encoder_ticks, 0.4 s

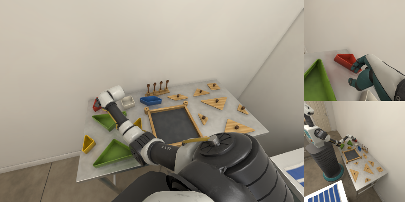R joints 35 -4 69 0 -55 -5, 668 -187 929, 20 2 -98, 97 9 20, 24, tips 15 27 124, 24 67 126, 6 66 125, -10 40 66, -21 39 60. Torso joints 427. Base. Head -40 46. Camera 56 -55 1530, 53 -45 -72, -64 -77 0
2442,2006,2831,2053,1428,1991,24,15,27,124,24,67,126,6,66,125,-10,40,66,-21,39,60,427,0,0,2048,1593,2571

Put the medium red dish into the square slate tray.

2564,1999,2623,2076,1511,1963,24,15,27,124,24,67,125,6,66,126,-10,40,65,-22,40,60,427,0,0,2048,1593,2571
